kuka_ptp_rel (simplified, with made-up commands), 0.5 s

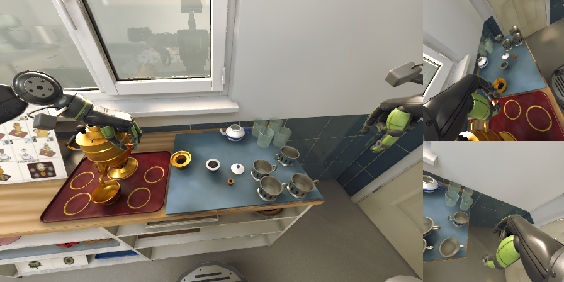R joints 125 93 -85 124 79 -105 52, 340 -441 302, -1 -1 -100, 88 -48 0, 38, tips 15 10 124, 15 84 125, 6 43 74, -10 40 66, -22 39 60. L joints 112 62 -101 101 122 -64 -35, 461 219 226, 0 -1 -100, -35 94 -1, 11, tips 15 -32 124, 24 -58 126, 7 -59 125, -10 -43 56, -22 -41 51. Torso joints 329. Base. Head -6 42. Camera 104 -9 544, 74 -7 -67, -10 -100 0

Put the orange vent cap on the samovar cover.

R: PTP_REL {A1 0.12, A2 -0.14, A3 0.12, A4 -0.16, A5 0.11, A6 -0.20, A7 -0.06}
R: GRIP(38.1)
L: PTP_REL {A1 -0.78, A2 -1.36, A3 2.60, A4 -26.03, A5 7.76, A6 -20.18, A7 -26.52}
L: GRIP(0.0)
L: SET_thumb({thumb_x 1.0, thumb_y -3.7, thumb_z -0.8})
L: SET_index({index_x 0.1, index_y 1.0, index_z -0.3})
L: SET_middle({middle_x -0.5, middle_y 0.5, middle_z 0.1})
SET_torso({t1 -1.4})
